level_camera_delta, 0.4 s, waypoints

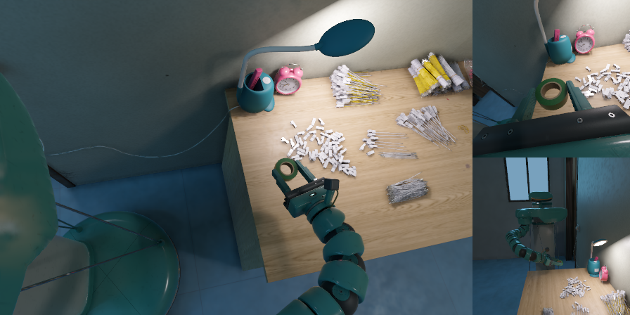R 205 728 262, -39 38 84, 91 5 41, 58. Camera 842, 9 92 37, 100 -10 0

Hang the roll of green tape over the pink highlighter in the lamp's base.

R475458651501514509495
